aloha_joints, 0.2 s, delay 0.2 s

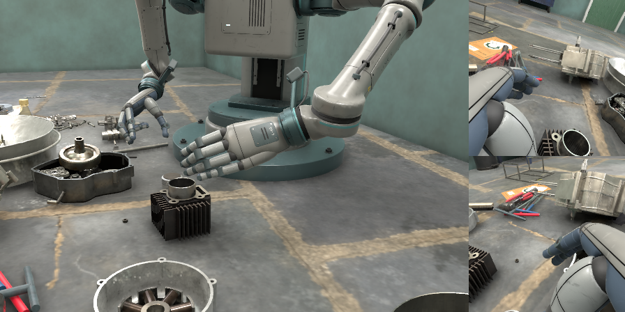R joints 121 -8 0 141 -34 90 31, 409 -127 136, 33 59 -73, 88 -47 3, 74, tips 15 3 122, 24 92 122, 6 92 123, -9 31 78, -18 32 71. L joints 97 46 44 74 31 -55 -38, 575 140 182, -36 -74 -57, -89 46 -4, 93, tips 15 26 115, 21 -118 110, 4 -120 114, -13 -121 110, -29 -115 87. Torso joints 114. Camera 1218 459 420, -87 -38 -32, -41 91 2
[1.687, 0.803, 0.773, 1.285, 0.549, -0.967, -0.664, 1.00, 0.015, 0.026, 0.115, 0.021, -0.118, 0.110, 0.004, -0.120, 0.114, -0.013, -0.121, 0.110, -0.029, -0.115, 0.087, 2.115, -0.146, 0.002, 2.455, -0.600, 1.569, 0.542, 0.79, 0.015, 0.003, 0.122, 0.024, 0.092, 0.122, 0.006, 0.092, 0.123, -0.009, 0.031, 0.078, -0.018, 0.032, 0.071, 0.114]

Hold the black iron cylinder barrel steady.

[1.580, 0.577, 0.778, 1.060, 0.521, -1.080, -0.639, 1.00, 0.015, 0.027, 0.114, 0.021, -0.119, 0.110, 0.004, -0.120, 0.113, -0.013, -0.121, 0.109, -0.029, -0.116, 0.088, 2.038, -0.128, 0.038, 2.411, -0.570, 1.482, 0.413, 0.79, 0.015, 0.003, 0.122, 0.024, 0.092, 0.123, 0.006, 0.092, 0.123, -0.010, 0.031, 0.078, -0.017, 0.032, 0.070, 0.113]
